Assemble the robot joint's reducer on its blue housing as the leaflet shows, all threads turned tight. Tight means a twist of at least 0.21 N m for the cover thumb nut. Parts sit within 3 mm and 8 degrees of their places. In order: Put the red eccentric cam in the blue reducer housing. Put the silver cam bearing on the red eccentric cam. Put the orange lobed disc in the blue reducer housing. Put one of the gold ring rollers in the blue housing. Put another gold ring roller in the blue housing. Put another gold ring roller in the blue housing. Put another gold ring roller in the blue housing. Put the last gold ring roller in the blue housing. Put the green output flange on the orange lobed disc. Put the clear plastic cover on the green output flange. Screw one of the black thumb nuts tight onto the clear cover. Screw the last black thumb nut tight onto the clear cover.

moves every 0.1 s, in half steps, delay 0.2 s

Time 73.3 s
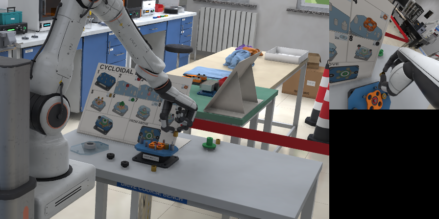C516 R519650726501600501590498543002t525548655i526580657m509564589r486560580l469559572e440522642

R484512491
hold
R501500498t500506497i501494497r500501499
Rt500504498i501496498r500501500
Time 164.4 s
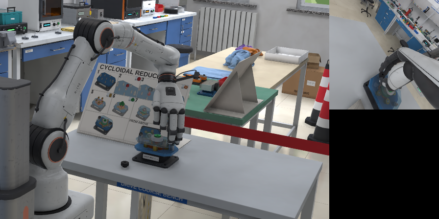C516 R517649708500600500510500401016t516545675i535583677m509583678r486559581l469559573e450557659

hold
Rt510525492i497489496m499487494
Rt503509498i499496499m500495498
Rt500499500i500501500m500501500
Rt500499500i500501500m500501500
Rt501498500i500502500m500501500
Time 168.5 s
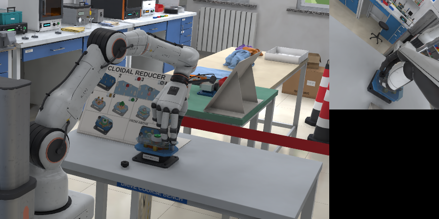C516 R517649708500600500463500407022t517545675i534588677m508589676r486559580l469560572e459565664

Ri500499500
Rt500498500
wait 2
R502498499t505496502i500499502m500499502r500498514l501496513
R504494499
Ri500497500m500498501
R501496498500504500500t501499500i499493499m501500500
R500498500500516500500
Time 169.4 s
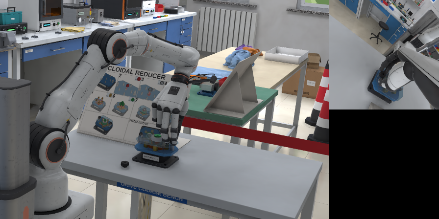C516 R518649709500600500463500407026t520541676i534588678m509589678r486557591l470556582e460565664

R500498500500528500500t501514497i499494499m500494498r500500499l501500498
R500498500500534500500t502527493i498488496m499487495r500500496l501500496
R500498500502534501500t503535487i497483493m499482492
R498498501502534501500t503530488m499482492r500500496l501501496
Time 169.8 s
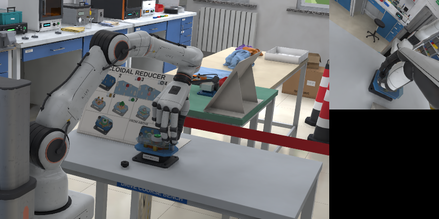C516 R518649708500600499453499412024t522543676i534586679m509590678r486557593l470556585e462566664

R498498501502534501500t504530489i496483494m499480492r500500496l501501496
R496496501502520501500r500500496
Rm499479491r500501496l500501497
R495498503502502501500r500501496l500501497
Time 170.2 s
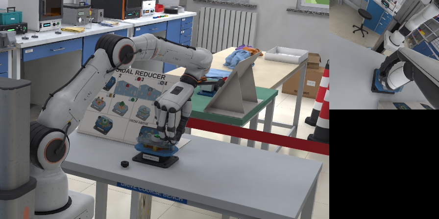C516 R518649708500600499432499427016t520549675i535583677m509589678r486557588l470557579e466569664

hold
Rt504523492i497488496m499485494l500500498
Rt501508498i499496499m500495498r500500501l500500501
Rt500499500i500501500m500501500r500500502
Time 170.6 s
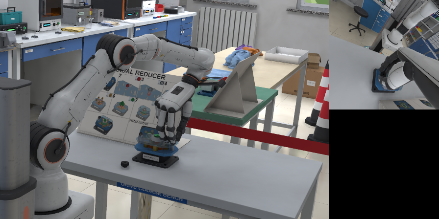C516 R518649708500600499430500429016t520549675i534583678m509589678r486558583l470558575e466569663

Rt500499500i500501500m500501500
Rt500498500i500501500m500501500
Rt500498500i499501500m500501500
R498498501500500500500t500495500i499505499m500504499r500500502l500499502
Rt501494500i499507499r500499503
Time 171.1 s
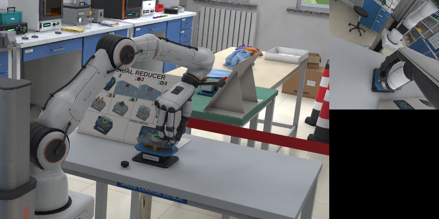C516 R518649708500600500430500429021t520546676i535586679m509591679r487558585l470558576e466569663

Rt501496501i499507499m500501500r499499506l500500504
Rt501498501i499504500m500499500r499500506l500500504
Ri499500500l500500502
Rr500500503l500500502
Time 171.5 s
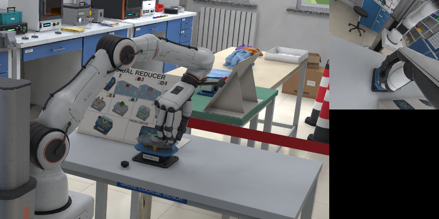C516 R518649709500600500430499429031t520541676i534592678m509595678r487557587l469557578e466569664

Ri500498500l500500502
hold
Rl501499501
Rl501499501
hold
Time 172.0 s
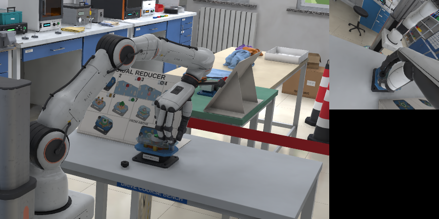C516 R518649709500600500430500429032t521540677i533593678m509594678r486557594l470556584e466569664

hold
Rl500499501
R497498497
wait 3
R501502496t501505500i500496500m500495500
R504504495
Ri500496500m500495500
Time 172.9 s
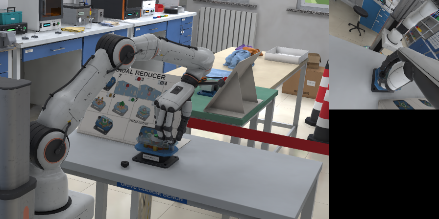C516 R518649709500600500430500429032t521540677i533593678m509594678r486557594l469555585e466568663

R501500498500502500500t500504500i500496500m499500500
R501500498500514500500t500504500i500496500
R501500498500528500500t500504500i500496500m500500499
R499500498500534500500t501500500i500499500
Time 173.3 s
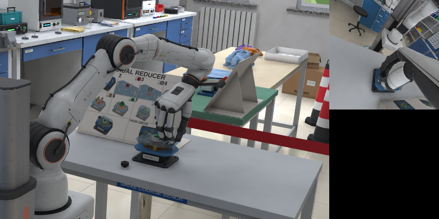C516 R518649708500600500429499429023t521545677i533588678m509590678r486557594l469555585e466569663

R499500498500536500500t502512496i499494498m500492497r500501498l501501498
R498500499500536500500t503525491i498489496m499486495r500500496l501501496
R498500499502532501500t504534486i497484494m499481492r500500496
R498498501502518501500t504532487r500500496l501501496
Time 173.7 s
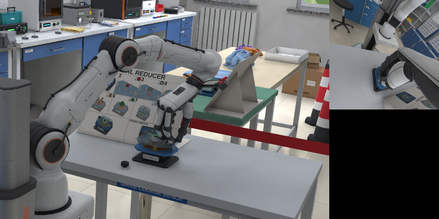C516 R518649708500600499416499446021t521547677i534586678m509592678r486557594l469555585e469569661

R498498501502506499500r500500496l501501496
Rr500501496
Rt506531488r500501496l500501497
Rt504524492i498490497m500486495
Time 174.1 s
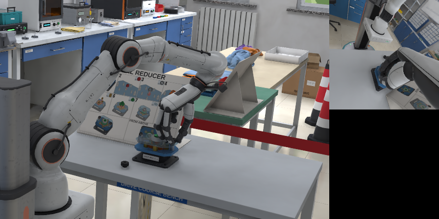C516 R519649707500600499408499462016t520550675i534584677m509591677r486557588l470557579e470569659

Rt501508498i499496499m500495499r500500501l500500501
Rt500499500i500501500m500501500
Rt500499500i500501500r500499502
Rt500499500i500502500m500502500
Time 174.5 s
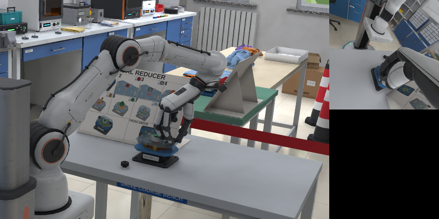C516 R519649708500600500408500462017t520550676i534584677m509591678r486558585l470558576e470569659

Rt500498500i499502500m500502500
Rt500496500i499504500m500504500
R498498501500500500500
Ri500503500m500503500
Rt500500499i500501499m500501500
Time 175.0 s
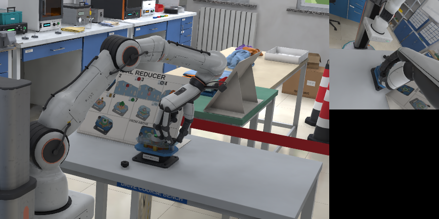C516 R518649708500600500407500462024t520546676i534588678m509594678r486557587l470557578e470569659

hold
Ri500499500m500499500
hold
Rm500497500
Ri500499500m500497500
Rm500497500
hold
R499496498t500494501i500504500m500502500r500500502l500499502
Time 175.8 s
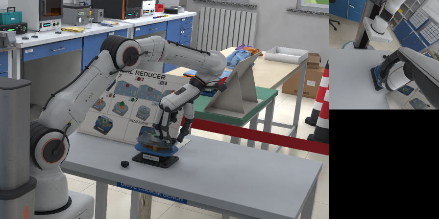C516 R518649708500600500407500462026t520545675i534590677m509594678r486557587l470557578e470569659

R495478496500496500500t501488501i500512500m500509500r500500503
R491460495500488500500t501487501i500513500m500510500l500500502
R483462495500476500500t501491501r500500503l500500502
R473478492500464500500r500500503l500500502
R466490488500452500500l500500502
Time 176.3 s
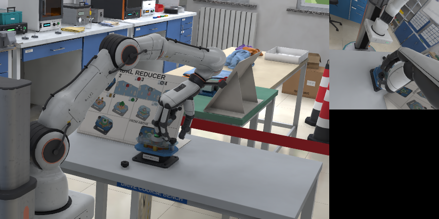C516 R518645708500600500409500458044t520534676i534600677m509600678r486557589l469556580e468567659

R461496485498442499500t501499500i500500501r499500502l501500502
R457498484498438499500r499501502
R457498484498438501500l501499502
R457496484498438501500
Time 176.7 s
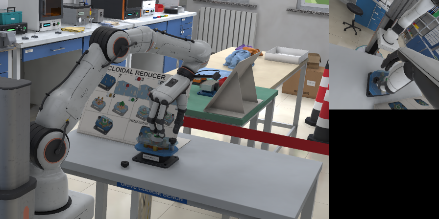C516 R511642705500600501429501429052t521530677i534604678m509603678r486557592l469557583e460561658

R459496484498438499500
R457498484498438499500
R457498482498438501500
R459498482498438501500
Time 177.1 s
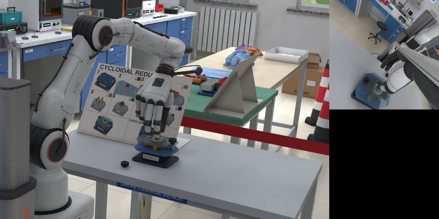C516 R502641702500600501470501405052t522530677i534603678m509603678r486557594l470556584e447553654

R459496484498440499500
R459496484498440499500
R459496484500440500500
R459496482500438500500
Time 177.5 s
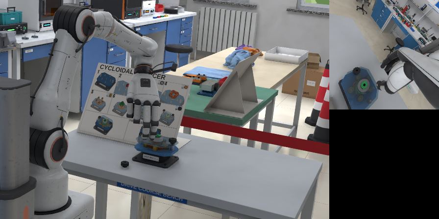C516 R493641699500600500517500401052t522530677i534603678m509603678r486557594l470556584e435547644

R461496483500440500500
R463500485500442500500
R463510485500444500500
R468538487500454500500
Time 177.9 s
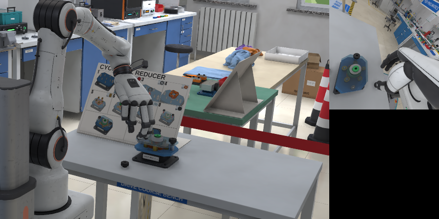C516 R484641696500600500561500420052t522530677i534603678m509603678r486557594l470556584e425542628

R476566489500464500500
R485578494500478500500
R493574496502490501500
R499558498
